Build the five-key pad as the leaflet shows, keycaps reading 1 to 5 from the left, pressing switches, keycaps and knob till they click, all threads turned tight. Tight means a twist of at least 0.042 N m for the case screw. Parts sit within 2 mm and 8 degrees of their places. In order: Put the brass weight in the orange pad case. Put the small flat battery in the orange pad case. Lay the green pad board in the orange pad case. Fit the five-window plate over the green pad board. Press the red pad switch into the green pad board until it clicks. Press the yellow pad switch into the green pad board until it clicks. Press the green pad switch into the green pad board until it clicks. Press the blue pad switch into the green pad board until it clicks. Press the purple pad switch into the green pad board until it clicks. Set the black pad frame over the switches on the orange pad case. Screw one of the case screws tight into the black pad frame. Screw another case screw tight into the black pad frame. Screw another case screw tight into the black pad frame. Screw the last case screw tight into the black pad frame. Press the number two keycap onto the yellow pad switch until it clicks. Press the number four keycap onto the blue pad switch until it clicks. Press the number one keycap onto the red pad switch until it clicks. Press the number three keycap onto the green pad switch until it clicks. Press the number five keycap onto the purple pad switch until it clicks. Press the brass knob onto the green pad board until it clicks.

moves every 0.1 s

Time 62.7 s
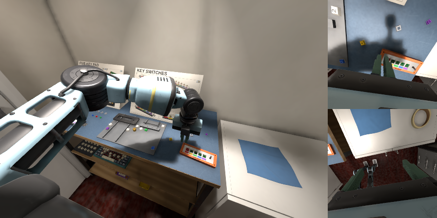C536 R614569269500600501595500467110e633517194 L523605332501600500595499470008e449533318

L465509527500464500500e474500503
L469511523500468500500
L480512515500480500500
L490509508500490500500
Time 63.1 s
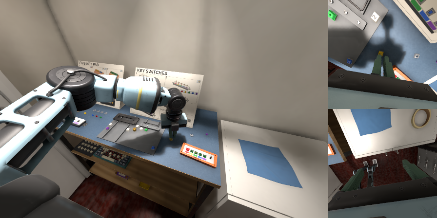C536 R614569269500600501595500467110e633517194 L511610341501600500599499513008e440534319

L497503503
hold
hold
L500501500500499501500
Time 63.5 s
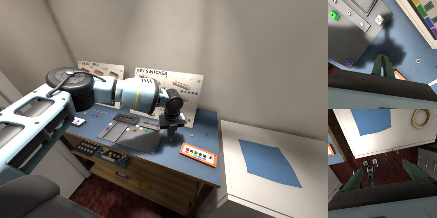C536 R614569269500600501595500467110e633517194 L510611342501600500599499516008e439535320

L501502501500497501500
L501504501
L500506500
L499507500
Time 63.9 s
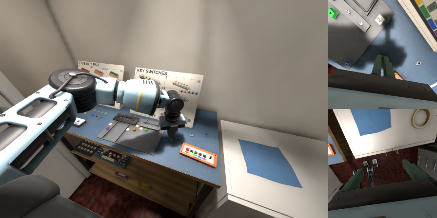C536 R614569269500600501595500467110e633517194 L510613342500600500598499518008e440536320

L500506500
hold
L500501500
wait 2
L500501500500500500497
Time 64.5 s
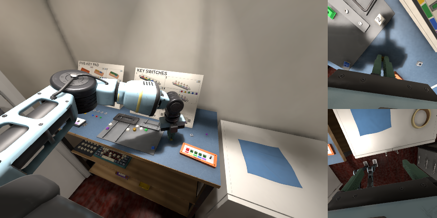C536 R614569269500600501595500467110e633517194 L510614342501600500598499518008e440536320

hold
hold
hold
L500499500500500500497
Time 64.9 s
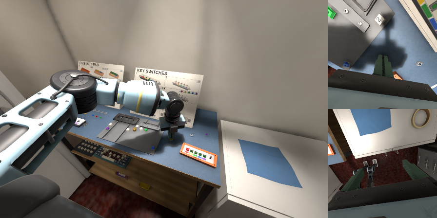C536 R614569269500600501595500467110e633517194 L510614342501600500598499518003e440536320

L499494500
L503486497500503500500
L509480493500510500505
L516482487500515500500e511490498
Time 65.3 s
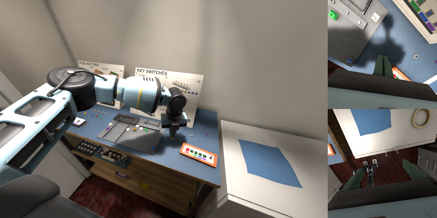C536 R614569269500600501595500467110e633517194 L513607340501600500600499508003e440534319

L521490483500517500500e516494498
L524497481500518500500e520498498
L525500481500519500500e521501498
L525501480500519500500e520501497
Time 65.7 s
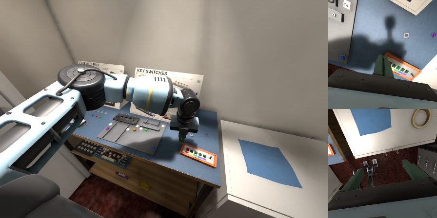C536 R614569269500600501595500467110e633517194 L523606331501600500598500480003e448532318

L525500479500519500500
L524502481500516500500
L520507483500512500500
L514505489500508500500
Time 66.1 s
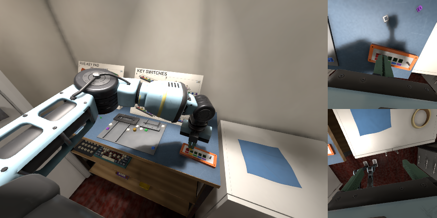C536 R614570269500600501595500467110e633517194 L533608324500600501591500459003e458535317

hold
hold
hold
hold
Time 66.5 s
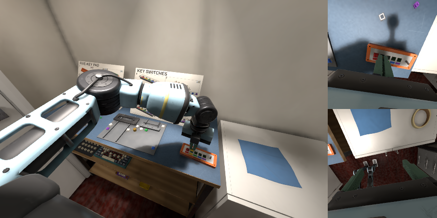C536 R614570269500600501595500467110e633517194 L534608323500600500590500457003e459535317

L500503500
L500506500
L500507500
L500506500
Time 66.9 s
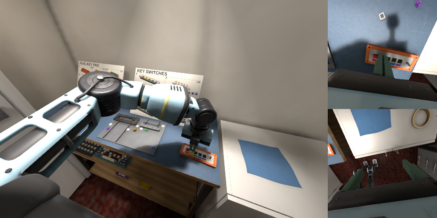C536 R614570269500600501595500467110e633517194 L533611323500600500590500457003e459536317

L500505500
L500504500
L500503500
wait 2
L500504500
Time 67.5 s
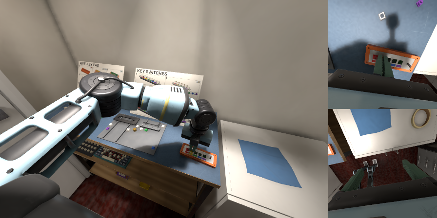C536 R614570269500600501595500467110e633517194 L533612323500600500591500457003e460537317

L500507500
L500510500
L500512499
L500515499
